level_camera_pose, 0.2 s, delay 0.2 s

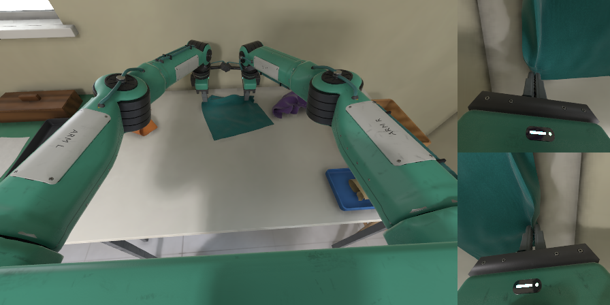R 80 539 719, -2 99 15, -5 -15 99, 6. L -105 531 697, 0 99 10, 3 10 -99, 2. Head -3 53. Camera 572, 0 80 60, 100 0 0
R520635430498599515495485599006 L474633424500599510503510401002 E500500

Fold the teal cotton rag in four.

R520635430498599515495485599012 L474633424500599510503510401017
